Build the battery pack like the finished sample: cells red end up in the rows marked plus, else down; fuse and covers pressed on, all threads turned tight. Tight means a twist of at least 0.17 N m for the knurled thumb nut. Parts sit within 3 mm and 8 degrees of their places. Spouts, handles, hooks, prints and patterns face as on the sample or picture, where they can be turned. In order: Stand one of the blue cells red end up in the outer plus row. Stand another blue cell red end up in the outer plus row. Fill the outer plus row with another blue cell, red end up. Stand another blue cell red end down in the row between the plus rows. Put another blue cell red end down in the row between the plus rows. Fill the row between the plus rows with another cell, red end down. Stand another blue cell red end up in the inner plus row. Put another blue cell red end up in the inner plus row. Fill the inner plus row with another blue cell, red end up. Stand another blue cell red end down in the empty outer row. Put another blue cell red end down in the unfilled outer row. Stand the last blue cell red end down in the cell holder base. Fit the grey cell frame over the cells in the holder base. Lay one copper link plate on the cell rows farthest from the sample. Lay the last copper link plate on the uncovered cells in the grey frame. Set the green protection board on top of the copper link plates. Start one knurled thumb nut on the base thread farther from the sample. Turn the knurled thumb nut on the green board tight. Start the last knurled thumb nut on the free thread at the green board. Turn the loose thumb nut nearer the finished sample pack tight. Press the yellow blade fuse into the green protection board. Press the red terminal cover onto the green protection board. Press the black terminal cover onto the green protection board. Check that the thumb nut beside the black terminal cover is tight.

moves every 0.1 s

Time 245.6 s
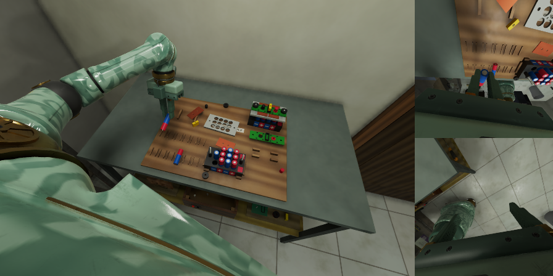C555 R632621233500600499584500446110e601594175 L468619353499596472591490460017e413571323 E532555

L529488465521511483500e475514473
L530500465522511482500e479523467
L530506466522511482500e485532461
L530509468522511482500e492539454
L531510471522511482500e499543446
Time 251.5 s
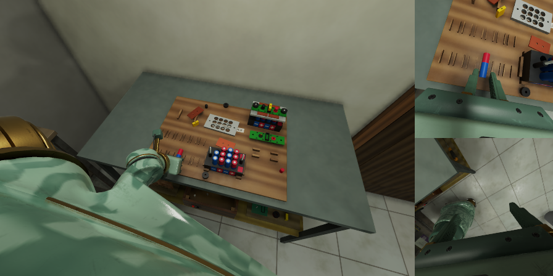C555 R632621233500600499584500446110e601594175 L473642323516583554596499473025e425606233 E532555

L500507501
L500511502
L501513502
L501511501
L500508501
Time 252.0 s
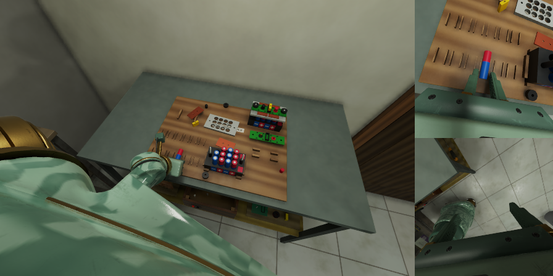C555 R632621233500600499584500446110e601594175 L473648324516583554596499473025e425606234 E532555

L500505500
L500501500500500501475
hold
hold
hold
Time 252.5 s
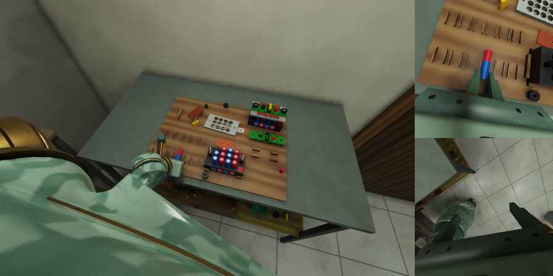C555 R632621233500600499584500446110e601594175 L473649324515583554596500473017e425606234 E532555

Le493499503
Le479497514
Le467494524
L500500501500501499500e463492531
Le464490535
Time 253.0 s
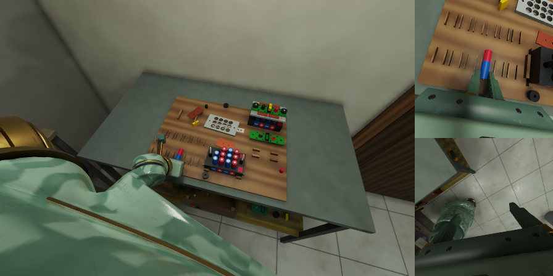C555 R633621233500600499584500446110e601594175 L473649324516583554596500473017e414604243 E532555

L501499501e467489538
Le471487539
L500499500500500500500e475486540
L500499500e478484541
L501499500e482483542
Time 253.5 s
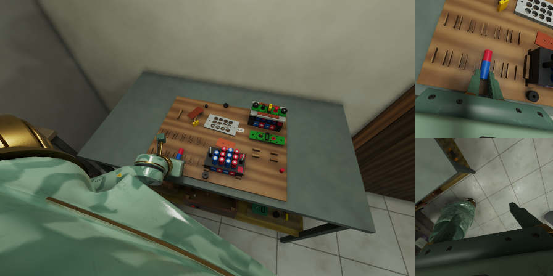C555 R632621233500600499584500446110e601594175 L473649324516583554596500473017e399597265 E532555

L501499500e486483541
L500493500e491486530
L501485500498499499500e496493515
L507479502490496498500e507504511
L514476505480492497500e523516517
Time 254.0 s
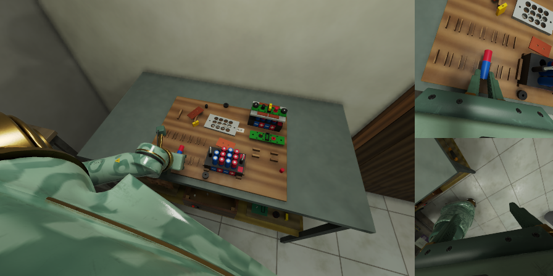C555 R632621233500600499584500446110e601594176 L475642325515588545597495477017e397592279 E532555

L522479509474490497500e536522526
L528484511472490496500e544520535
L531486512472490496500e544512542
L531486511471490496500e539501546
L529486509471490495500
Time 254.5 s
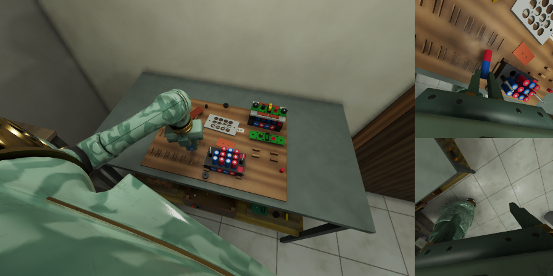C555 R632621233500600499584500446110e601594175 L490634331516599499599484503017e417599298 E532555

L528486506472489495500
L526485503472489496500
L524485501472489496500
L523485499471489495500
L521486496472489495500e518494514
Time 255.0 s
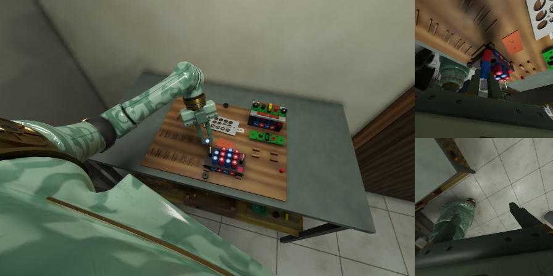C555 R632621233500600499584500446110e601594175 L503626332527584453594487531017e430592315 E532555

L520489496472489495500e518498508
L520493496472489496500e518500506
L516500497477491497500e516502502
L510508498483493498500
L504509498491496498500
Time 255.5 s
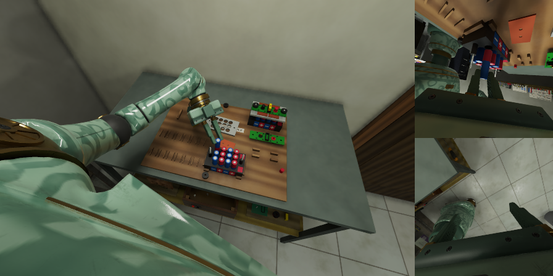C555 R632621233500600499584500446110e601594175 L511626331540558429587499549017e439592317 E532555

L501504499
L500500500500500500500
hold
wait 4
L499500499
L500502499
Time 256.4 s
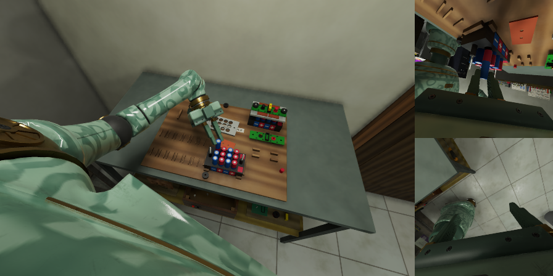C555 R632621233500600499584500446110e601594175 L511627331541556428587500550017e440593317 E532555

L500503499499500500500
L500504499
L500505499
L500506499
L500505500
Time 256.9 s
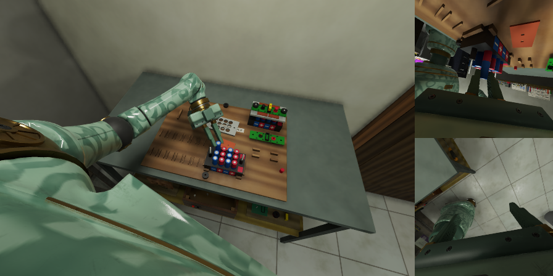C555 R632621233500600499584500446110e601594175 L511629330541555428587501550017e441593316 E532555

L500505500
L500505500
L500505499
L500505500
L499505500
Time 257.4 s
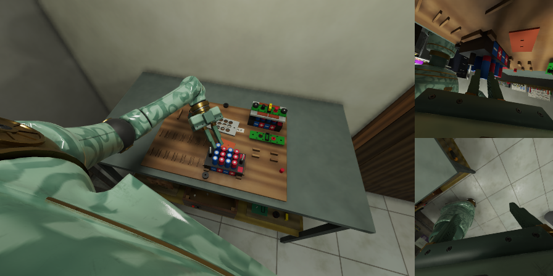C555 R632621233500600499584500446110e601594175 L511632330541555428587501550017e442594316 E532555

L499505500
L500506500
L500504500
hold
hold
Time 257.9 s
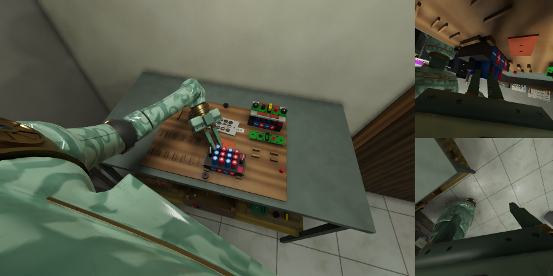C555 R632621233500600499584500446110e601594175 L511635330541556428587500550017e442595315 E532555

L500500500500500499510
L500500500500500499505
hold
hold
L499498500
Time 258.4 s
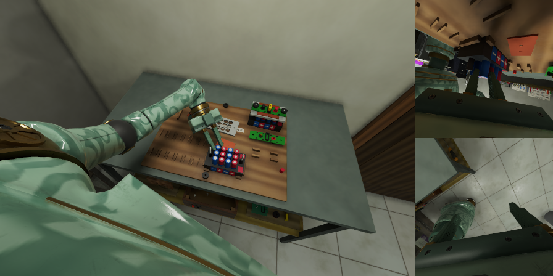C555 R632621233500600499584500446110e601594175 L511635330542555428587500550022e443595315 E532555

L497493503500500501500
L496489507501502500500
L497493512505512496500
L499500515510523492500
L502505518513531489500
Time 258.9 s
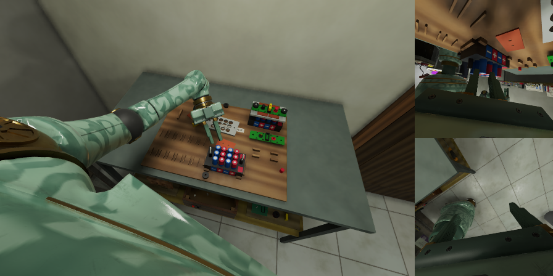C555 R632621233500600499584500446110e601594175 L510633336529560425595488528022e448590320 E532555

L502507519515535488540
L502506519516536487540e538477514
L502506519516536487540e533479510
L502507521517537487532e530482505
L503507521517536487500
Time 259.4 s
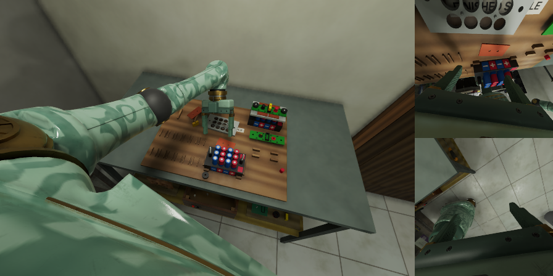C555 R632621233500600499584500446110e601594175 L512636347498577436584467457094e468579326 E532555

L503506522516536487500
L504507522516536487500
L505507522517536487500
L506507523517536486500
L506507523516536486500
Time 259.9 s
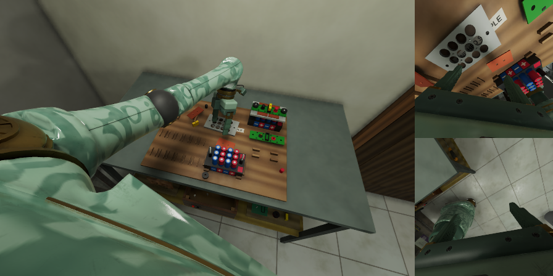C555 R632621233500600499584500446110e601594175 L514640360487594468528473408094e472579325 E532555

L507507523516537486500
L506508523516536487500
L506509521515534488500
L505510515512527490500
L503509509508517493500
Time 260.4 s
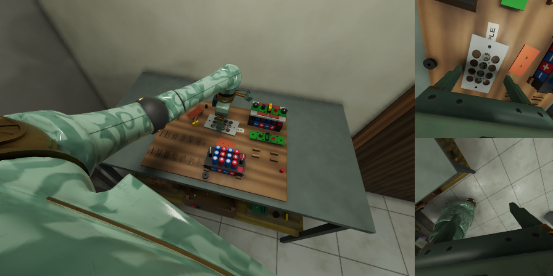C555 R632621233500600499584500446110e601594175 L518644369497600497470496405094e465584324 E532555

L501506504504508496500
hold
L500500500
hold
L500500500500500500500
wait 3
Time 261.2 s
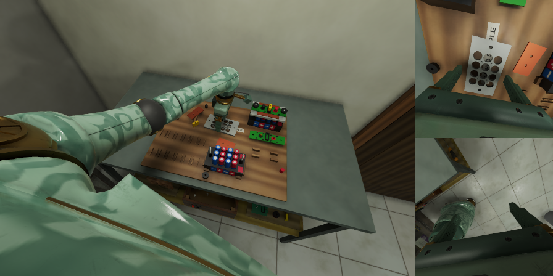C555 R632621233500600499584500446110e601594175 L518646371500600500463500407094e463585323 E532555

L499501499
L499504499
L500508499
L500510500
L499508500
